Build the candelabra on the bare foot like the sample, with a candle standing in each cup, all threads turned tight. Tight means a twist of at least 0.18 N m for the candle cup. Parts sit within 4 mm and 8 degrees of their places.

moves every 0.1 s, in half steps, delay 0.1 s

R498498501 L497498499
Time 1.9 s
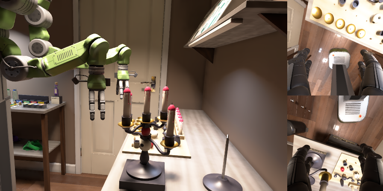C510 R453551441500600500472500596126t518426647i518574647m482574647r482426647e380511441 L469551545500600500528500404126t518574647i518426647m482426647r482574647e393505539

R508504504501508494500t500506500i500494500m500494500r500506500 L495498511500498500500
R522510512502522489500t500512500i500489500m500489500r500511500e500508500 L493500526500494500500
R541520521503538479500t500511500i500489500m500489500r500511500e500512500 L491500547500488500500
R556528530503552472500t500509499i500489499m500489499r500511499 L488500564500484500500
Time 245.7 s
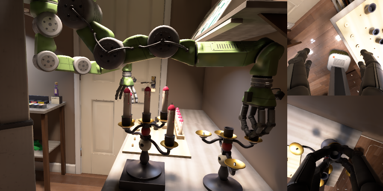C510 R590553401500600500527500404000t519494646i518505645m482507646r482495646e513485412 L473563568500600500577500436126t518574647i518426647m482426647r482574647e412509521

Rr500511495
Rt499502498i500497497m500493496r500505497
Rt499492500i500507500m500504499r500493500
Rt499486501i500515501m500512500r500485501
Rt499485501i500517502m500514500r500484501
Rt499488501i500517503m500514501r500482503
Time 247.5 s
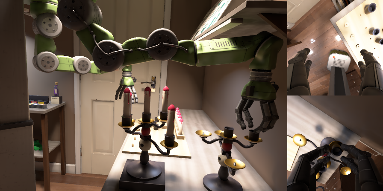C510 R589548404501600500553500415028t518478647i518522646m482522646r482478647e512487412 L473563568500600500577500436126t518574647i518426647m482426647r482574647e412509521

R521502606498420501500t500497500i500503500m500503500r500497500
R527510626500430500500
R522514630500440500500t500498500i500503500m500503500r500497500
R511514630500448500500t500498500
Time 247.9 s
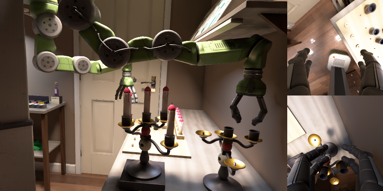C510 R594548425500600500589500454034t518475647i518525647m482525646r482475647e516486421 L473563568500600500577500436126t518574647i518426647m482426647r482574647e412509521

R497512632500454500500t500498500i500502500r500498500
R481508629502462499500
R468506628502468499500t500499500i500501500m500501500r500499500
R457504626502474499500
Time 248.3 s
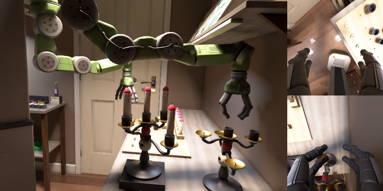C510 R593551452500600500599500484038t518473647i518527647m482527646r482473647e518486434 L473563568500600500577500436126t518574647i518426647m482426647r482574647e412509521

R447504622502480499500
R437504617500482500500
R428504611500482500500t500499500i500501500m500501500r500499500
R417504602500478500500
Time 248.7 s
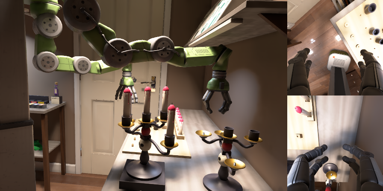C510 R583552477500600500600500499039t518472647i518528647m482528646r482473647e512488446 L473563568500600500577500436126t518574647i518426647m482426647r482574647e412509521

R406508593501472502500t500499500i500501500m500501500r500499500
R395510580501466502500r500499500
R387512572501462502500t500499500i500501500m500501500r500499500
R382514558501458502500
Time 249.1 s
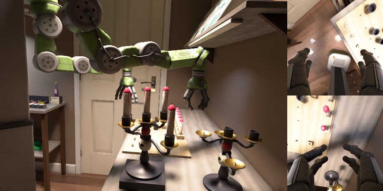C510 R566554494500600500599500516041t518472647i518528647m482528646r482472647e499492454 L473563568500600500577500436126t518574647i518426647m482426647r482574647e412509521

R382516546501454502500
R393516531500458500500
R409512523498464501500i500501500m500501500r500499500
R430510514499472503500
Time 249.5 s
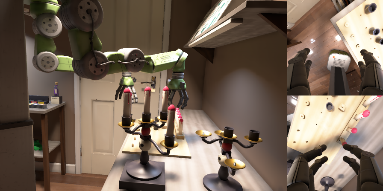C510 R541557504501600500588499548042t518471647i518529647m482529646r482471647e483499454 L472563568500600500577500436126t518574647i518426647m482426647r482574647e412509521

R450508507499478503500
R474504501501488502500
R490500499
R499500498
